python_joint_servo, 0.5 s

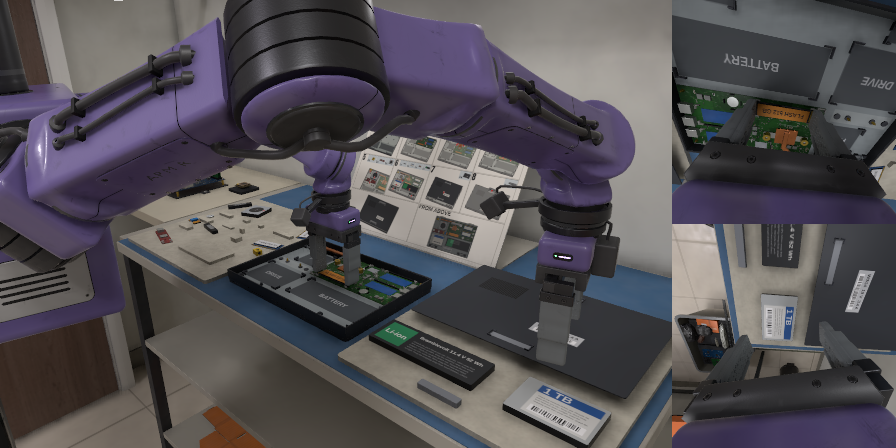R joints 130 50 29 80 98 82 -133, 555 -407 116, 0 0 -100, 87 50 0, 94. L joints 97 17 70 88 -58 -87 109, 498 29 32, 0 0 -100, -26 97 0, 75. Torso joints 699. Base. Camera 94 -742 445, 44 83 -35, 87 -48 -4
right.servo_j([2.274, 0.866, 0.509, 1.403, 1.710, 1.438, -2.313])
right.gripper.move(0.094)
left.servo_j([1.688, 0.297, 1.227, 1.537, -1.008, -1.519, 1.909])
left.gripper.move(0.075)
torso.move(0.699)
base.move(0.000, 0.000, 0.000)

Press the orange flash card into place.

left.servo_j([1.688, 0.295, 1.228, 1.529, -1.005, -1.520, 1.903])
left.gripper.move(0.035)
